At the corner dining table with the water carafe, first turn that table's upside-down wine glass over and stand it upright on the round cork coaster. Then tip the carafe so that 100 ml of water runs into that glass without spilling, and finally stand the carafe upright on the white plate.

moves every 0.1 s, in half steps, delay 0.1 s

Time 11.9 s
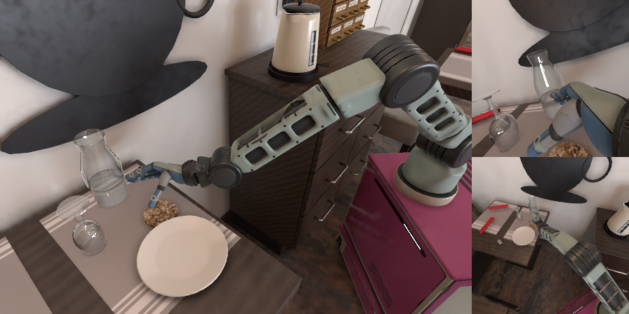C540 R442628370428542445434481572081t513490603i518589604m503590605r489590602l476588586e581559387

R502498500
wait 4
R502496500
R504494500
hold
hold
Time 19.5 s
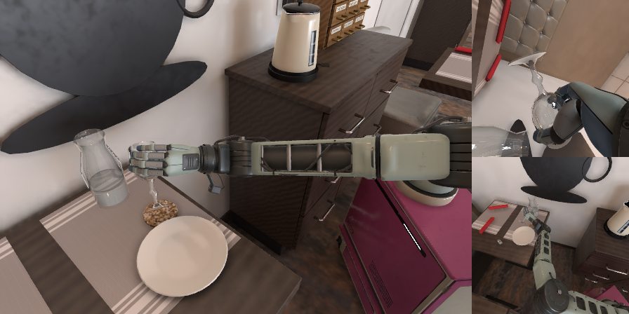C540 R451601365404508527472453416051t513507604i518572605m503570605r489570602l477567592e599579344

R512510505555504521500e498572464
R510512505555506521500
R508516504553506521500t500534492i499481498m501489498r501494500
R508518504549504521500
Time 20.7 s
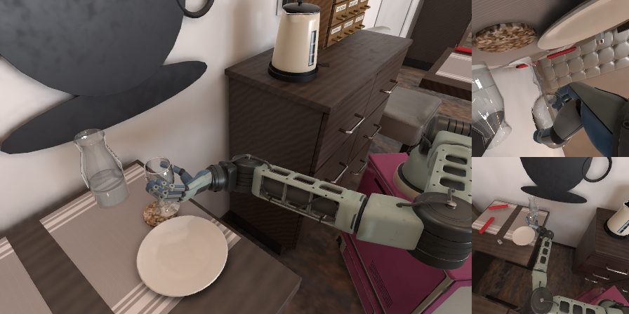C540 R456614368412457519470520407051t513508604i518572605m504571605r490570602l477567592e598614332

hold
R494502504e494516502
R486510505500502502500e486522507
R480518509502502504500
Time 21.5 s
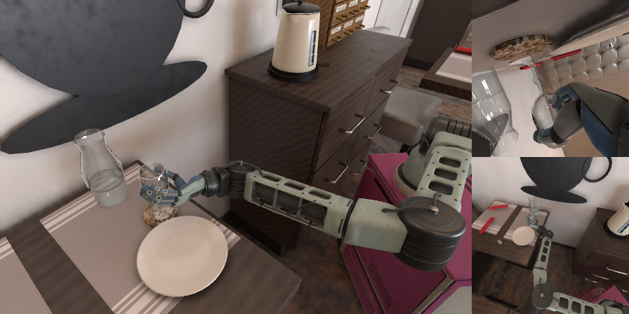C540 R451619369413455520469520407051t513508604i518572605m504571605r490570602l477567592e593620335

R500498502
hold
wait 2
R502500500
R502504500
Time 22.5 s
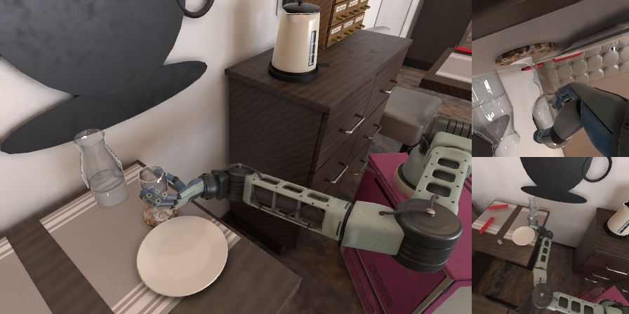C540 R450621370413455520468521408051t512507604i517572605m503571605r490570602l477567592e593621335

hold
R502496502
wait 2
Rt501529495i499485499m501492499r500494499
Rt501523498i499493500m501494499r500496499
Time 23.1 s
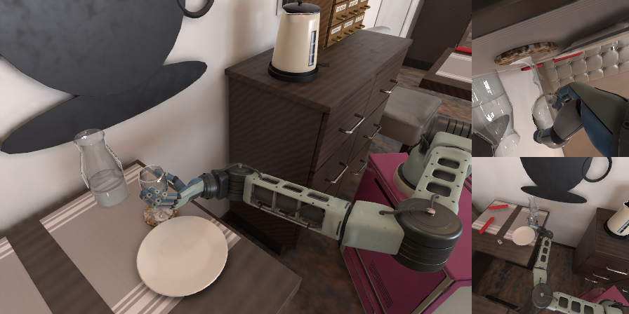C540 R450621370413455520468521408051t513507604i517572605m504571605r490570602l477567592e593621335

Rt501500502i499513497m500504499r500504500l499505499
Rt500475495i500526492m500527493r500518498l498517496
Rt502463486i501534486m499536487r500532491l498527489
Rt499467484r500530489l497531480
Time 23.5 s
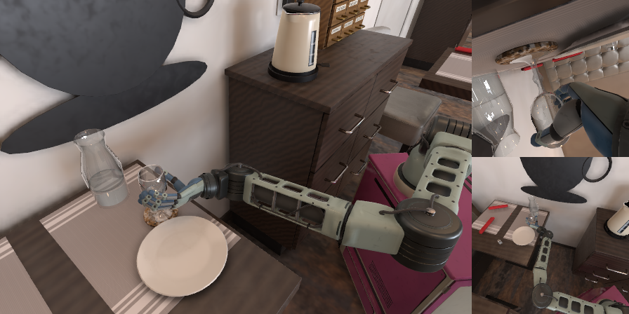C540 R450621370413455520468521408081t513494604i517591601m504587602r490582601l475578589e593621335

Rt498483488i501513491m500515492r500519491l499521483
Rt499495495i500504496m500506496r500509495
Rt500498498r500506495l501504495
R504498500t500503503i500494505m500494505r500494505l502495505
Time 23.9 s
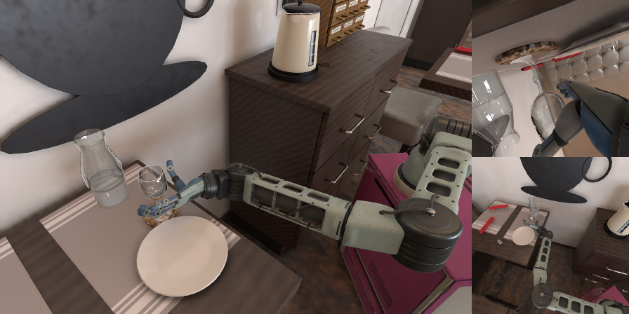C540 R450621370413455520468521408081t513470590i518610590m503610591r489607591l474604571e593621335

R510494499t500510508i500488509m500488509r500488509l502491510
R520488495t500511508i500489509m500488509l502491509
R534482492t500509506i500490507m500495504l501496504
R547478488498500498500t500505503i500496503m500495503r500497501l500496503
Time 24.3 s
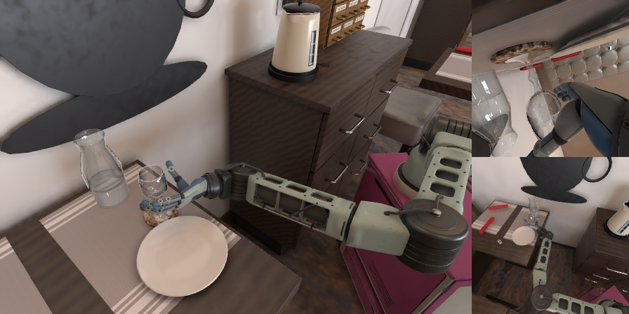C540 R455619368413455520468521408081t513480598i518598599m503598600r490597599l476596580e596619332

R553474485494500498500t500504502m500499501
R553474485488498497500i500495502m500496501
R545476488478498493500t500496498i500499501m500499501
R534478494466498490500t500501500i500499500m500499500
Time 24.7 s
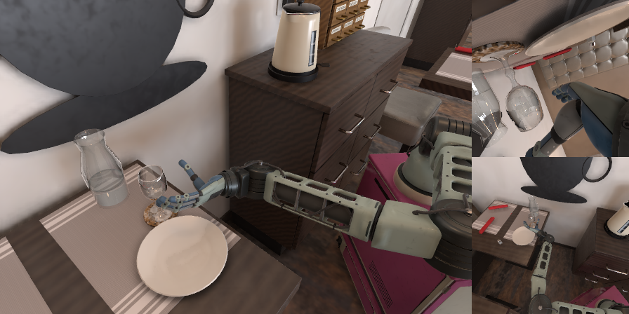C540 R464615366412459522469516406081t513484600i518594601m503595602r490595599l476593582e604614328

R520482501457496488500t500510503i500495502m500496501
R508486504449494483500t500502501i500501500m500500501e507432514
R500488506443492483500i500502499m500501500
R498490508441492483500t500496499
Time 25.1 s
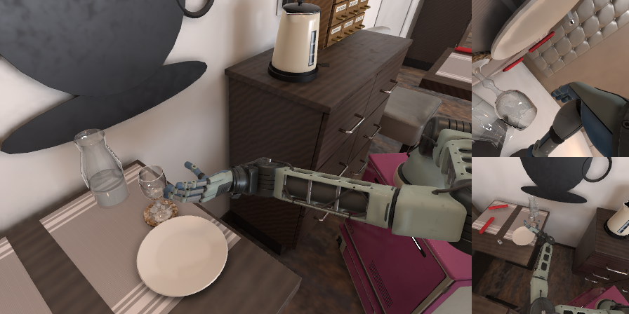C540 R467612365407481530474480406081t513485601i518594602m503595603r490595599l476593582e608596330

R495488510441494481500
R495488510441494481500
R491488514441494483500
R487484521439494483500e483436547
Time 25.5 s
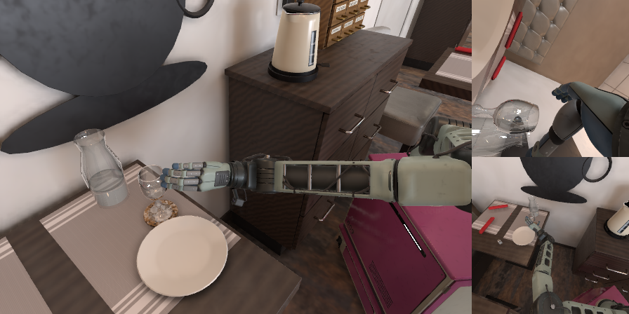C540 R466611367404504529473447419081t513484601i518595601m503595602r490595599l476593582e607583336

R480480531439494483500
R476478537441496485500
R470474544441498487500
R465472550439498487500
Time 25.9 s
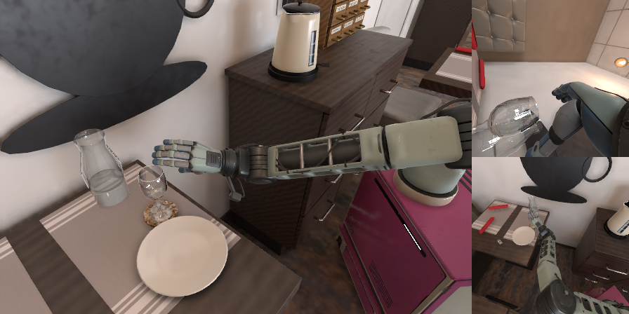C540 R461608373405526519468420450081t513484601i518595601m503595602r490595599l476593582e603569348

R463470554439498487500e468458568
R461470554439500487500
R461472554439500487500
R463472554439498487500
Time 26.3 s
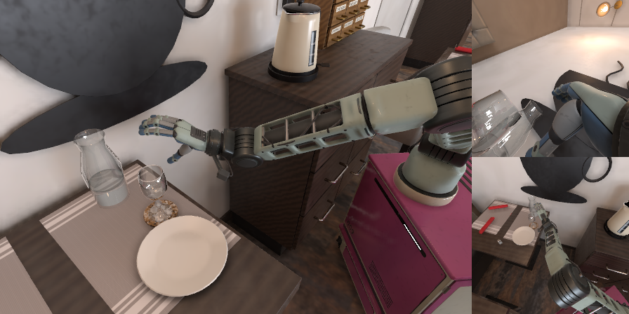C540 R452603384409540502460409491081t513484601i518595601m503595602r490595599l476593582e596560363

R465474550441498487500
R470476544441500489500
R476482537439502489500e485482549
R482486529439504489500
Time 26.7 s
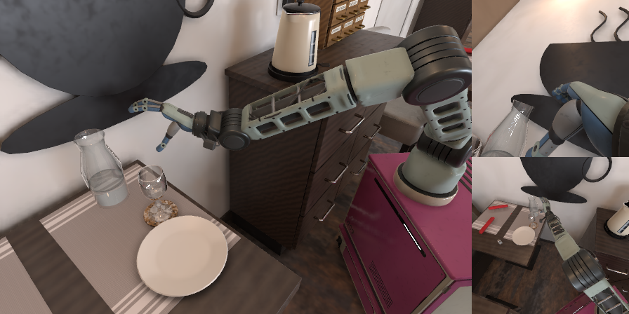C540 R444597394413544478451421537081t513484601i518595601m503595602r490595599l476593582e590552382

R489490519438504491500
R493494516438506491500
R495494512438506491500
R495496510438506493500
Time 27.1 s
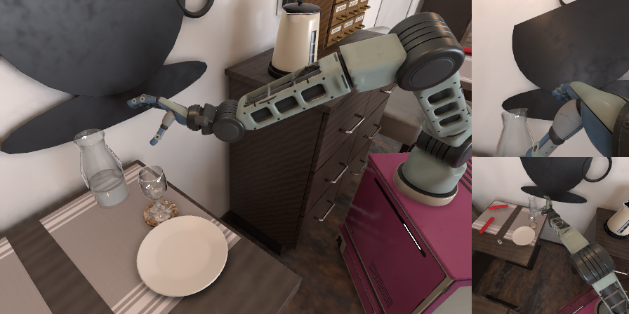C540 R442596397415535462448451571081t513484601i518595601m503595602r490595599l476593582e589549390

R497498510440506493500
R496500508440506491500
R494506504448506493500
R494512502456504494500
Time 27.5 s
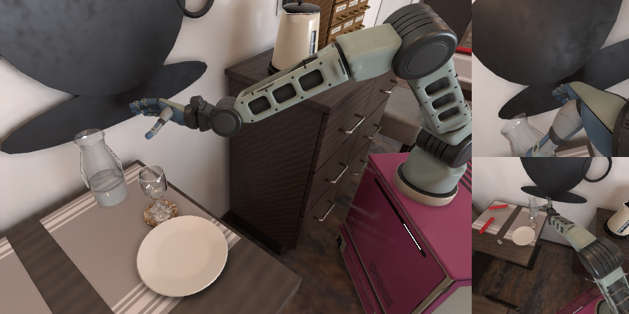C540 R441596398414521453450489586081t513484601i518595601m503595602r490595599l476593582e588547397

R494514502466502494500
R494512500478502497500
R494512496490502499500
R496510498496500500500e492510492
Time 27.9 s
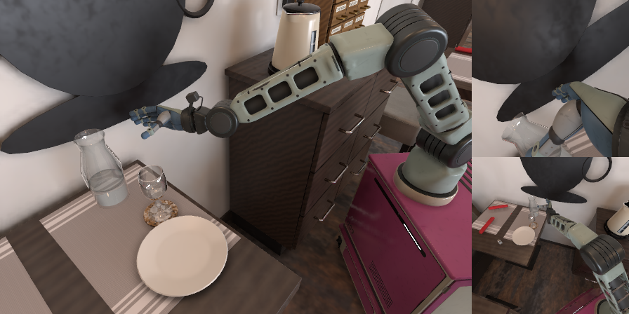C540 R439599398414515451452506587081t513484601i518595601m503595602r490595599l476593582e587547400

R498504500e496506494
hold
hold
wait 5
R496500494t500505503i500496503m500495503r500496502l500495504
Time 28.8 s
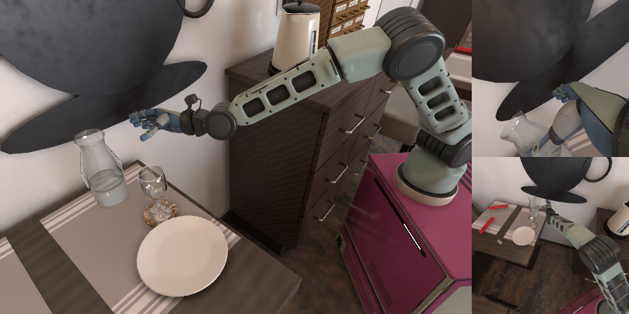C540 R438600398414514451452507587081t513484601i518595601m503595602r490595599l476593582e586549399

R487502487t500506503
R475506477t500507503i500494503m500495502r500497502
R465508472t500503501i500497501m500499500r500495502l501497502
R460510468500500502500t500510503i500494502m500498500
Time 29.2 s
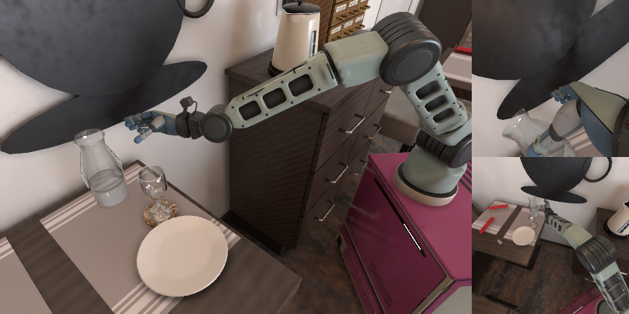C540 R434602394414515451451507587081t513490603i518590604m503590605r490592601l476588586e582554395

R456510468t500501501i500498501m500497501r500499501
R456508470t500508502i500496501m500498501r500499500
R459504474t500497499i500501500m500499500
R465502478i500501500
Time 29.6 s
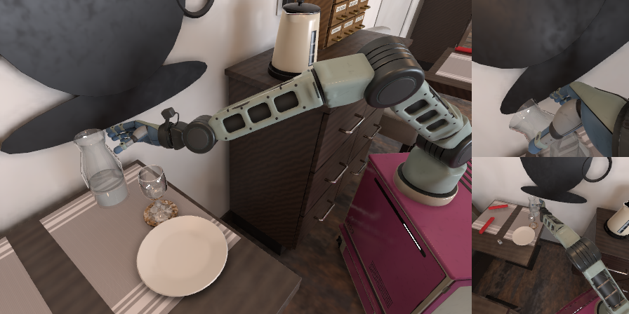C540 R425604388414514451451507587080t513495605i518586605m504588605r490589602l477587586e577562391

R469500480
R477498485
R486498491
hold
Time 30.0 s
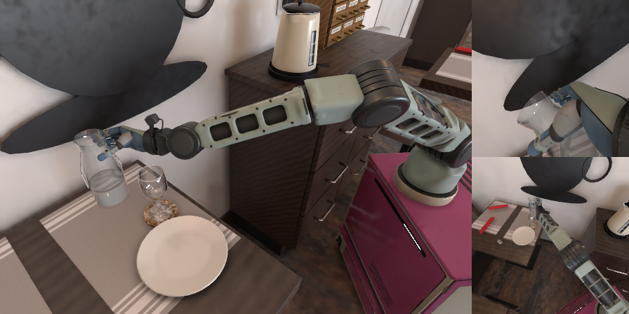C540 R418605384414514451451507587081t513492604i518587605m504588605r490588602l477587586e572572386

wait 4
R502498500
hold
R502498502
hold
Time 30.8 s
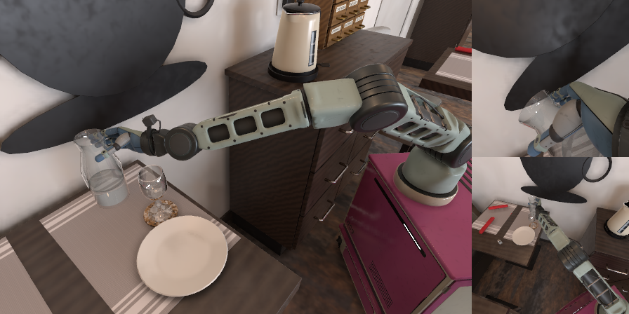C540 R417605384414514451451507587081t513492604i518587605m504588605r490588602l477587586e572573385

hold
hold
R494496498502502500500t500507500i500495500m500494500r500495500l500497502
R490494495
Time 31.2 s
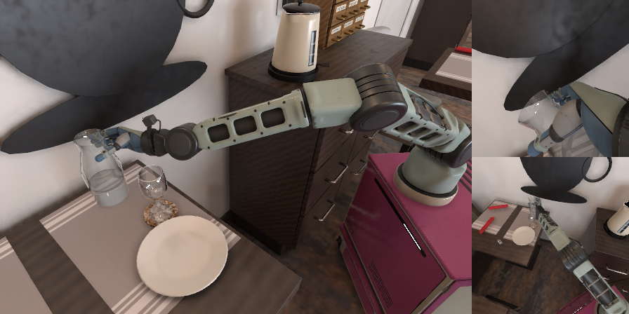C540 R417605384414514451452507587080t513494604i518585605m504586605r490586602l477586587e571574384

R494496494t500506500i500495500m500494500r500495500l500497502
R500494502t500506500i500495500m500494500r500495500l500497502
Rt500507500i500494500m500495500r500495500l500496502
R502498502t500506500i500495500m500495500r500495500l500496502
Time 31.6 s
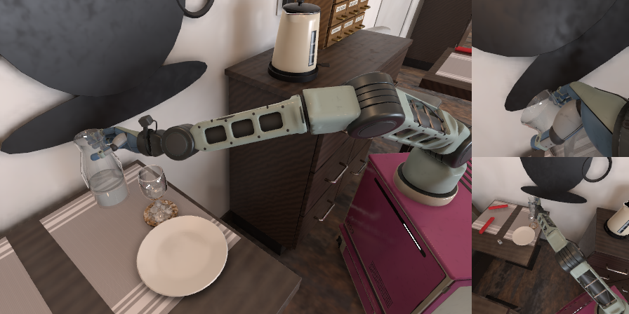C540 R416605384414514452452507588063t513502604i518578605m504578605r490579602l477581589e571576383

Rt500506500i500495500m500495500r500494500
Rt500506500i500494500m500495500r499500500l501500500
Rt500501500i500494500m500495500r500501500l500501500
Ri500495500m499500500
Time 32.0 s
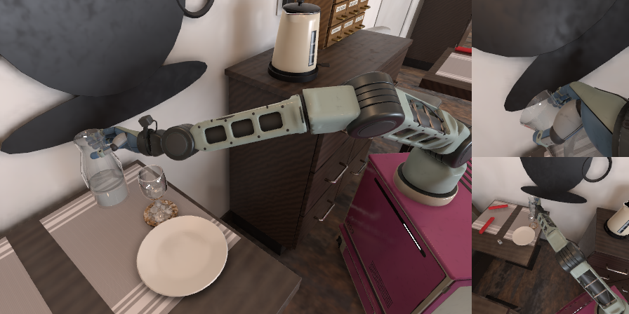C540 R416605384414514452452506588054t513506604i518572605m504575605r489578602l477580590e571576383

Ri500495500
Rt500516499i500493500m500496500r500498500l500499500
Rt502531494i500486498m501491499r500496500l500498501
Rt503542488i499479496m501487498r500494500l500497501
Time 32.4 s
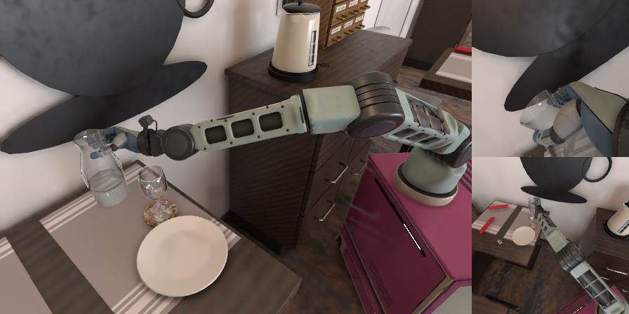C540 R416605384414514452452506588052t513507604i518569605m503574605r490578602l477579590e571576383

Rr500493500l499497501
Rt503540488i500478496m500486498l499498501
Rt503540487l500494502
Rl500493502
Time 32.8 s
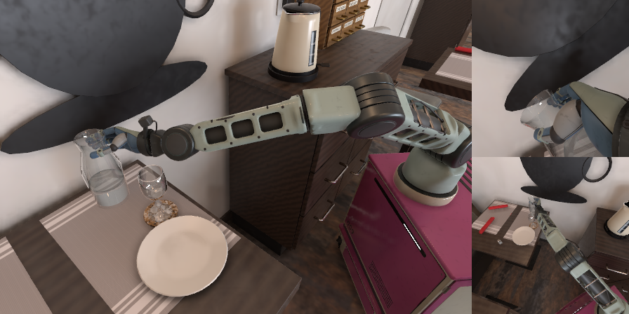C540 R416605384414515452452506588049t513509604i518569605m504574605r490577602l477579590e571576383

Rr500493501l500499501
Rl499495502
hold
hold
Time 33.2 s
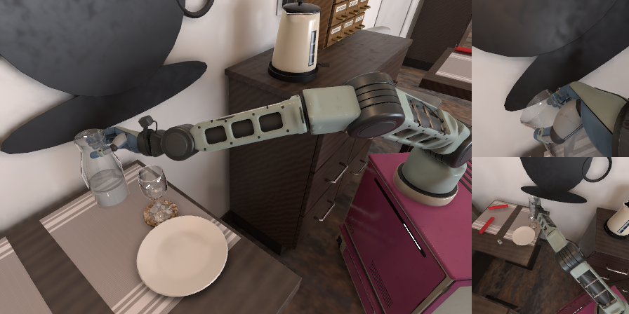C540 R416605384414515452452506588049t513509604i518569605m504573605r490577602l477578590e571576383

R502492500r500494500l500498501
R502486500
R502476498
R502466496
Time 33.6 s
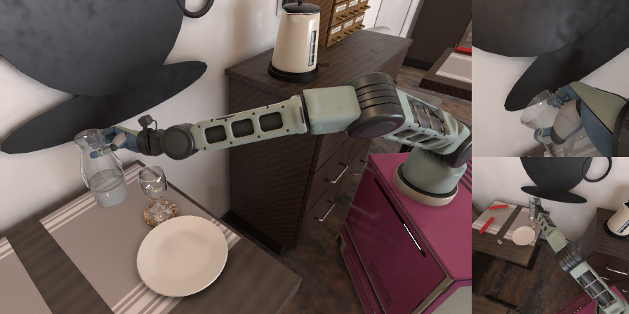C540 R415604384414515452452506588049t513509604i517569605m504573605r489577602l477578590e571576383

R501464490498500500500
R499466488496500500500e505540450
R501466484e504568430
R502458466496500500500e502586428
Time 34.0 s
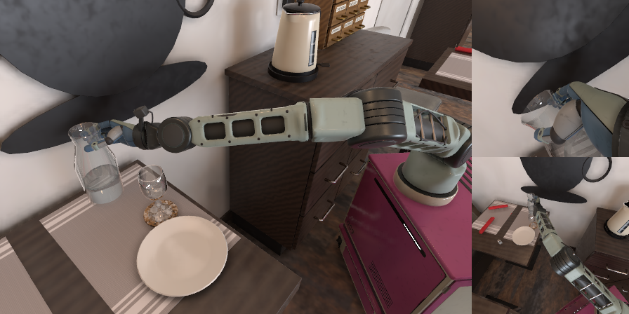C540 R415598381414515451452508587049t512509604i517569605m504573605r489577602l477578591e572584372

R501450444492500500500e497578450
R506454432490502497500
R514464429486502493500
R524474427482502491500
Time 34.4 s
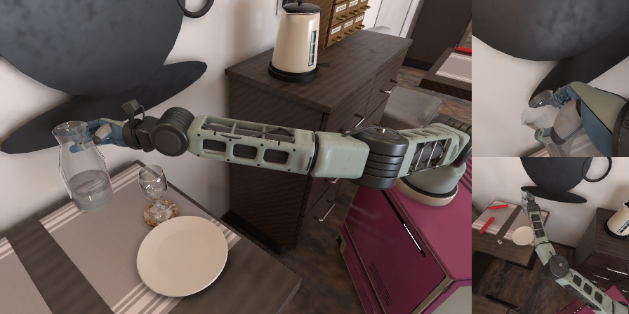C540 R415590367414514450453516586049t512509604i517569605m504573605r490577602l477578590e572597364

R536478432480502491500
R551488437478500491500
R565492447477500489500t506540487l498498501
R576500458475500487500
